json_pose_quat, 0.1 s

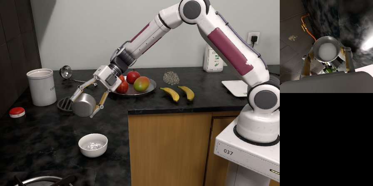R 429 -537 133, 83 -7 -55, -50 34 -80, 87. Camera 942 208 582, -69 -60 -41, -66 75 0
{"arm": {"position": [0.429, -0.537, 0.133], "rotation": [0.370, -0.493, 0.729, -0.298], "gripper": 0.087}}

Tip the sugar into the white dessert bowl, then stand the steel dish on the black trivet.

{"arm": {"position": [0.398, -0.597, 0.132], "rotation": [0.270, -0.584, 0.690, -0.331], "gripper": 0.076}}
